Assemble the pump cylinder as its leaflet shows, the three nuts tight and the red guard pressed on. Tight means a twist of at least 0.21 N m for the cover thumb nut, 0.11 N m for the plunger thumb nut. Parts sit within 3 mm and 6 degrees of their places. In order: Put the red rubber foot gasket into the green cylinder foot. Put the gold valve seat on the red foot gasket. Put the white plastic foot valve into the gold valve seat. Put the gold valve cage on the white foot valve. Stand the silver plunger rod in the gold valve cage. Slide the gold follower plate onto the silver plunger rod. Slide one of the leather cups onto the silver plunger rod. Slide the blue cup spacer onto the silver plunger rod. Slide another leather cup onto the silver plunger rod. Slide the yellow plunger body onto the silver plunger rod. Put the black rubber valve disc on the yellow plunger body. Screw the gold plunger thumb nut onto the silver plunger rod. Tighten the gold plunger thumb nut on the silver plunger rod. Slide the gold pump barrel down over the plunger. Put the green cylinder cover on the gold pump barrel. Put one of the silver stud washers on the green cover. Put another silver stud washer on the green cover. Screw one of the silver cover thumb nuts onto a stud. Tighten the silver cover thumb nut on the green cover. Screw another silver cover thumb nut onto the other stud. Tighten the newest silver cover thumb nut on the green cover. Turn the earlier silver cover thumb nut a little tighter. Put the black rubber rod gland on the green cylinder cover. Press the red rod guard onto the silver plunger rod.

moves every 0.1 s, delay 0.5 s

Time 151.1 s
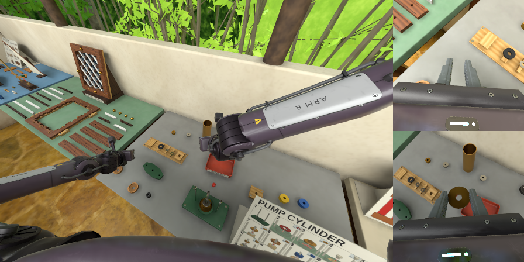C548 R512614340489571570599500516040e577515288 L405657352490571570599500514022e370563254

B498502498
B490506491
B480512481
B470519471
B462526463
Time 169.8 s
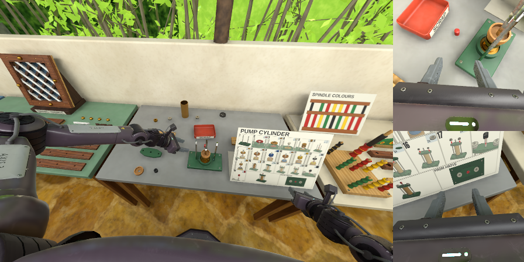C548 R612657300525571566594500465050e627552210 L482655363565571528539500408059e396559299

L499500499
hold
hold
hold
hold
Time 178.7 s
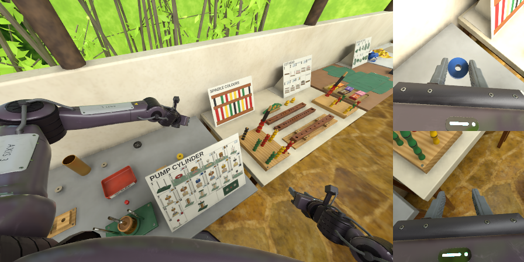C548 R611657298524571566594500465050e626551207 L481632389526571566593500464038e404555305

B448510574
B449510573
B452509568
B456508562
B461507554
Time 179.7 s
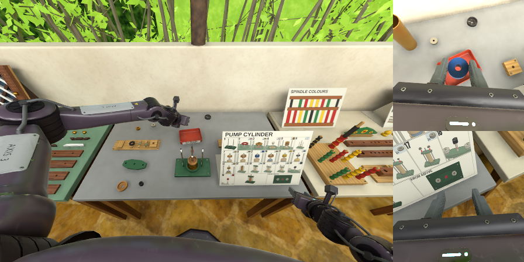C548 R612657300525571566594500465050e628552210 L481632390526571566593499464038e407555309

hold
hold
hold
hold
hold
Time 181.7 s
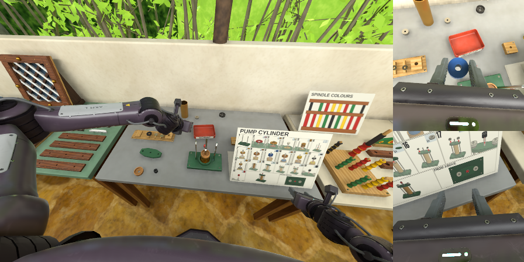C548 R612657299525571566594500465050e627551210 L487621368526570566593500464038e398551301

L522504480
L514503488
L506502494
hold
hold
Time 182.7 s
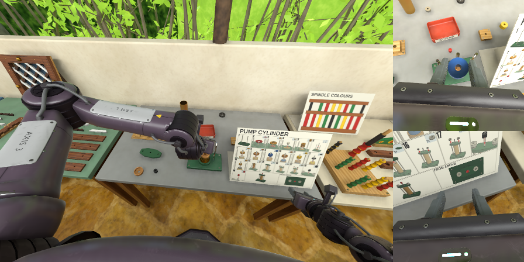C548 R611657300525571566594500465050e627552210 L507618341525570566593500464038e419548312

L504503515
L502505509
L500506503500500500500
L499508499e503501502
L499513499
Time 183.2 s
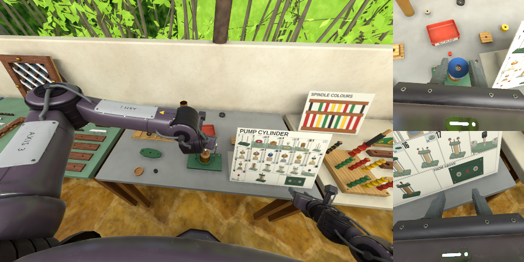C548 R611657300525571566594500465050e626552210 L509618347525571566594500465038e419549312

L499517499
L499521499
L498523499
L498524498
L499523499
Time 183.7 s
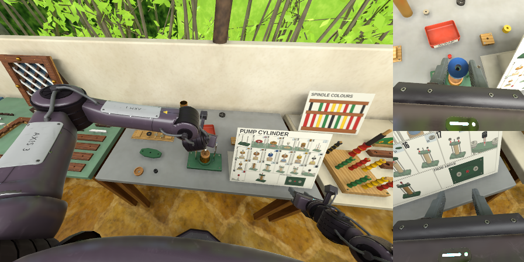C548 R611657299525571566594500465050e627551210 L511622351525571566593500464038e421550312

L499523498
L499523499
L499524499
L499523499
L498520498
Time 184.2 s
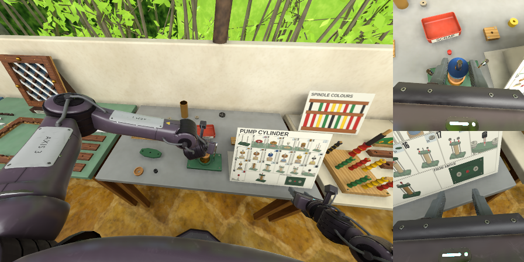C548 R611657299525571566594500465050e627551210 L511635351525571566593500465038e421556313

L498516499e506503501
L499512498
L499507498500500500514
L499503499500500500508
hold
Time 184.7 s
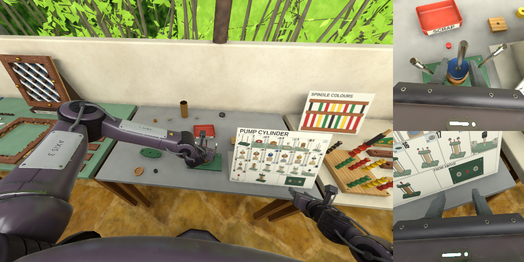C548 R611657299525571566594500465050e626551210 L511649351525571566593500464038e423562313

hold
hold
hold
hold
hold
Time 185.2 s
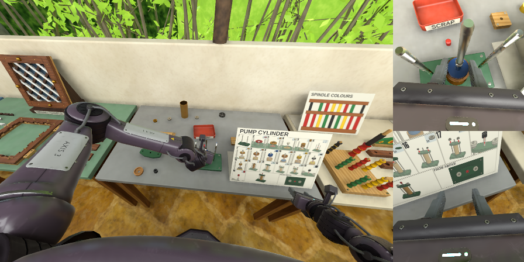C548 R611657299525571566594500465050e626552210 L511654351525571566593500464038e425563313

L497496494
L495491489
L492487484
L489485480
L482486478
L473489478
L462494480
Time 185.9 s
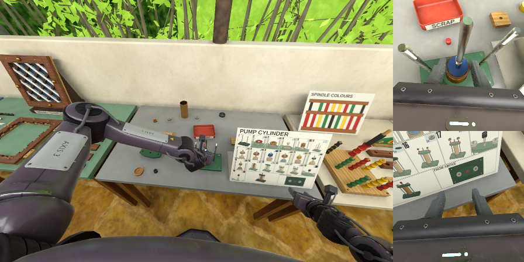C548 R611657299525571566594500465050e626552210 L510653349525571566593500464046e424563313

L455500483500500500519
L452505487e457488476
L451508490e451499466
L450510491e449506458
L451512493e454511452
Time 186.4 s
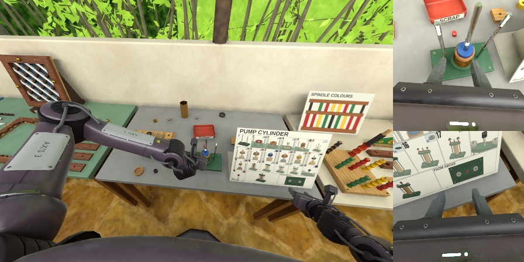C548 R611657299525571566594500465050e626552210 L500646338525571566593500464046e414560310

L452513495e459515448
L452513497e466511447
L451515498e473508448
L452515499e480504453
L452515499e486500459
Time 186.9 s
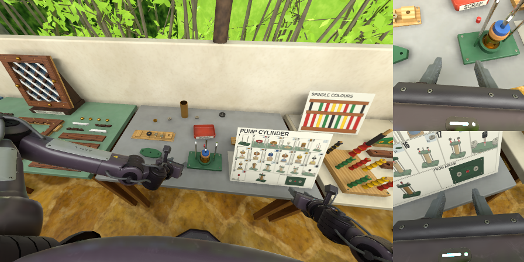C548 R612657299525571566594500465050e627551210 L473650332525571566593500464065e390556294

L451514500e491497468
L451514500e494494476
L453512500
L458510499
L465509499
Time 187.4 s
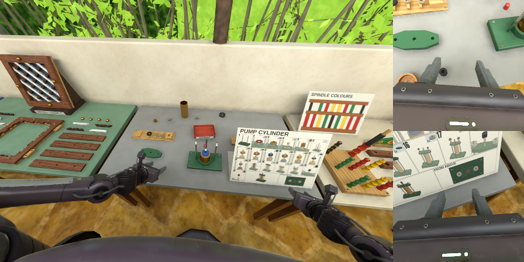C548 R612657300525571566594500465050e627552211 L447658332525571566593500464065e372562266

L475507499
L484504499
L492501499
hold
hold
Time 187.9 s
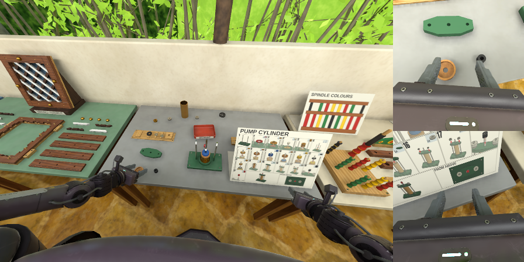C548 R612657300525571566594500465050e627552211 L421665332526571566593500464065e368559252

hold
hold
hold
L501500500
hold
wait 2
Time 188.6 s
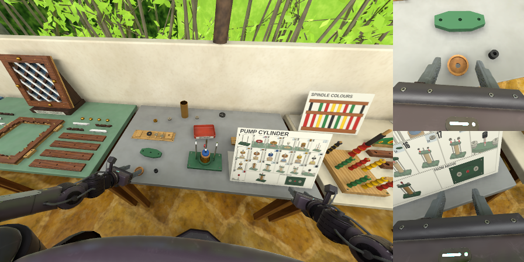C548 R612657300525571566594500465050e627552211 L415667332525571566593500464065e368558250

L501504502
L503510505500499500500
L504515507
L503518507
L502516503
L500513499
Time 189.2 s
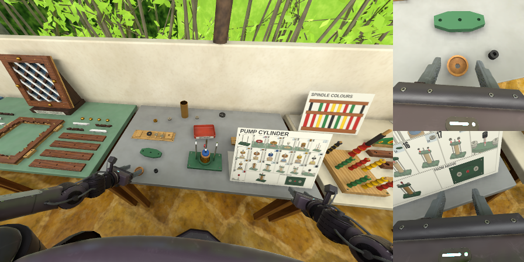C548 R612657300525571566594500465050e627552211 L416667332525571566593500464065e368558250

hold
hold
L500499499
hold
L500500500500500500475
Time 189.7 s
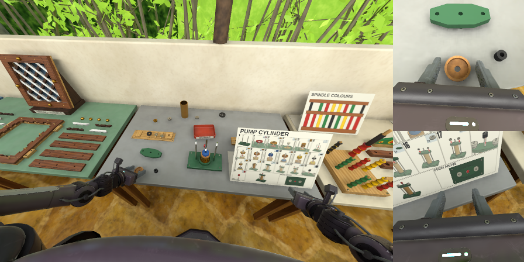C548 R612657300525571566594500465050e627552210 L417676335525571566594500465065e370563259

hold
hold
hold
hold
hold
L500498499
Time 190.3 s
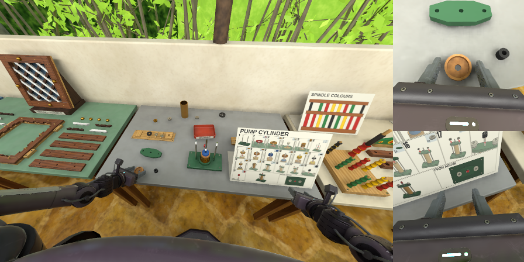C548 R612657300525571566594500465050e627552210 L417677335525571566594500465065e371564260

L500494499
L502489499
L508486501
L516485503
L526481506500499500500
L534478507
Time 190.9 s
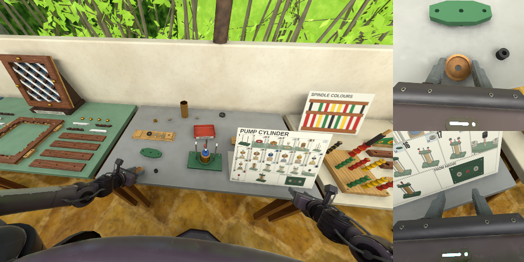C548 R612657300525571566594500465050e627552210 L417677335525571566594500465049e371564260

L540475506500499500500
L543473506500498500500
L544473505
L543473504500499500500
L543473502500499500500
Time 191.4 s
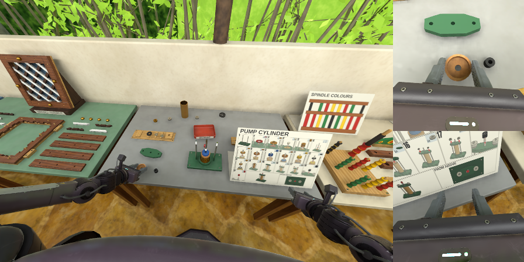C548 R612657300525571566594500465050e627552211 L424669337524571566594500466048e370562258

L544472501500499500500
L543472500500499500500
L543472498500499500500
L543472495500499500500
L542472494500499500500
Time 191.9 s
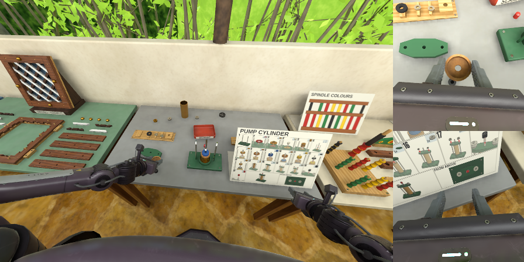C548 R612657300525571566594500465050e627552210 L447655340522571567595500468048e372563266

L542471493500499500500
L542472493
L542474496499498500500e562506548
L542477499e567488544
L539481503500498501500e561474536
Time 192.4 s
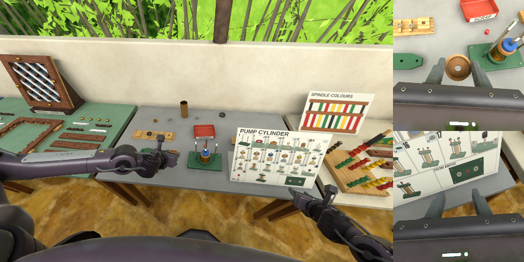C548 R612657300525571566594500465050e627552210 L472639340521571567595500470048e381566282

L533485504e549470524
L523490504e533472512
L513494503e519478506
L505497501e508490503
hold
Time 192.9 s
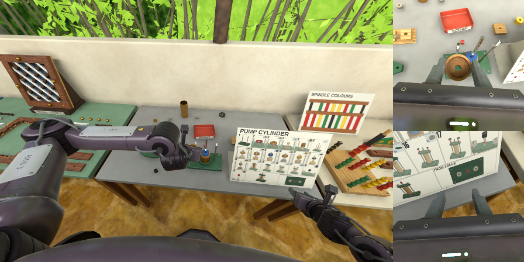C548 R612657299525571566594500465050e627552210 L496624338521571568596499471048e409567307

hold
hold
hold
L499499499
L498499499
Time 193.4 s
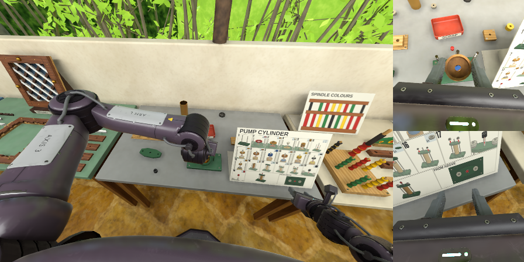C548 R611657300525571566594500465050e626552210 L508620340519571568596501473048e425555314

L497499499
hold
hold
hold
L501500505e501494500
L502500512e501486500
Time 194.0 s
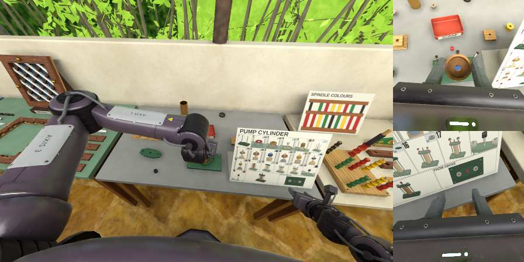C548 R611657300525571566594500465050e626552210 L508620340519571568596500473048e425555314

L503500518e499492500
L504501520e499499501
L503503516
L502504510
L500506504
L499509500
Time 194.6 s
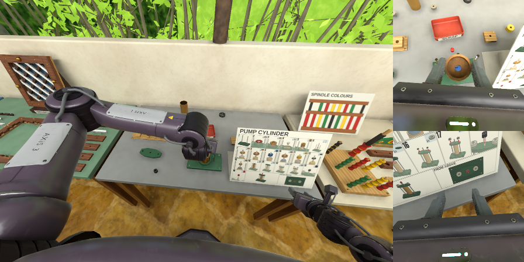C548 R611657300525571566594500465050e626552210 L508620343519571568596500473048e425551314

L499514498
L498519498e499514499
L499522499e499518498
L499523499e500514499
L499524499
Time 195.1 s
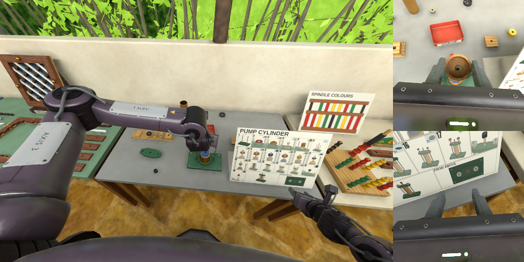C548 R611657299525571566594500465050e626551210 L510622351519571568596500473048e425552313

L499524498
L498524498
L499523499
L499521499
L499517499
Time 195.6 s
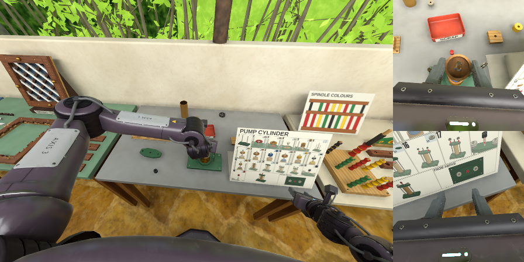C548 R611657299525571566594500465050e626552210 L510633351519571568596500473048e425559313

L499513498
L499508498500500500514
L499503499500500500508
hold
hold
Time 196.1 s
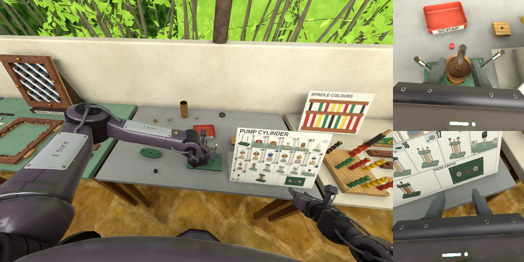C548 R611657299525571566594500465050e626552210 L510647351519571568596500473048e426564313

hold
hold
hold
hold
L497496494
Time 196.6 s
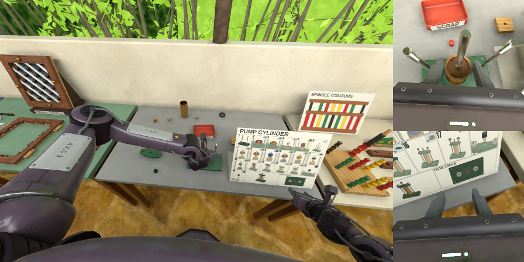C548 R611657299525571566594500465050e626552210 L510651351519571568596500473057e427566313

L496491488
L495487484
L495483481500500500503
L496475481e498497501
L498466483500501500500
L499459489500504500500
L499457497500505500497
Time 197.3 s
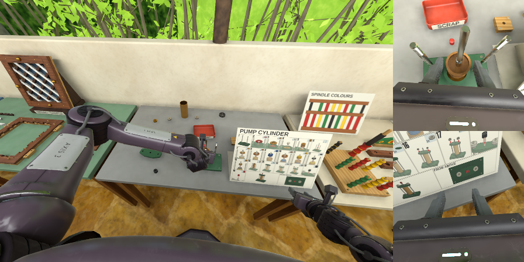C548 R611657299525571566594500465050e626552210 L509649348519571568596500472056e425565313

L499461508500506500500
L500469518500508500500
L501479529500510500500
L502487538500512500500
L503497543500515500500
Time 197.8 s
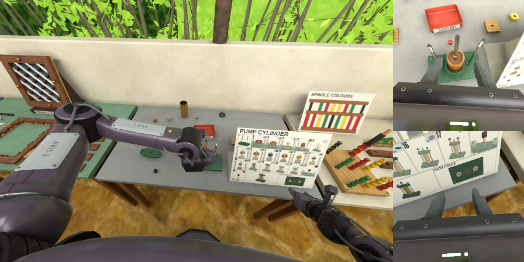C548 R611657300525571566594500465050e626552210 L508631340522571567595500468059e422562313

L504507545500518499500
L506516544500520499500e496506499
L506522541501523499500e505506502
L508529535501526499500
L509535529501526500500
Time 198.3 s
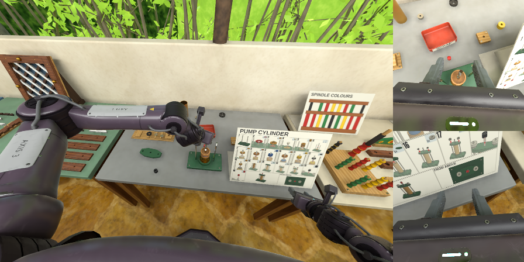C548 R611657300525571566594500465050e627552210 L510619355534571561587500451054e412555309

L509535520501525500500
L507531512500523499500
L505523505500517499500
L503516501500511500500
L501507500501506500500
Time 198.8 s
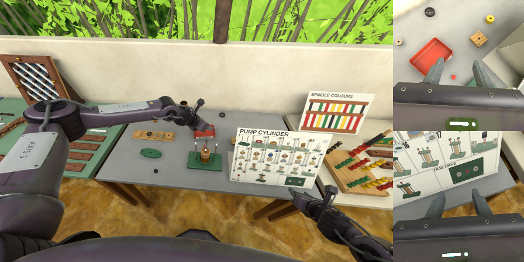C548 R612657299525571566594500465050e627552210 L514631377557571541559500419054e412558309

hold
hold
hold
B504500496
B512500489
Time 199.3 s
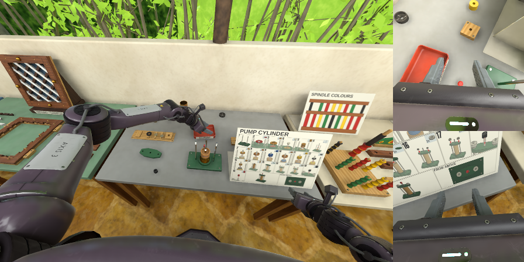C548 R611657299525571566594500465050e626552210 L518644383567571521530500404054e425564313

B520499480
B528498473
L500502501 B535498468
B540497463
B543497458
B545497455
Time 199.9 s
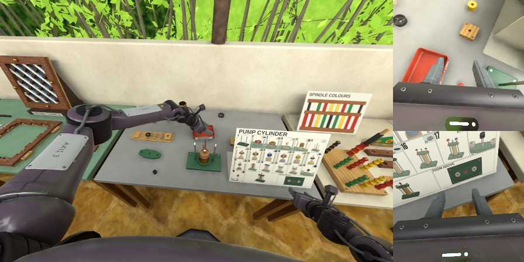C547 R612657300525571566594500465050e627552211 L518644384568571521529501404054e426565314

B547496454
B547496455
B545497457
B542497459
B537497464
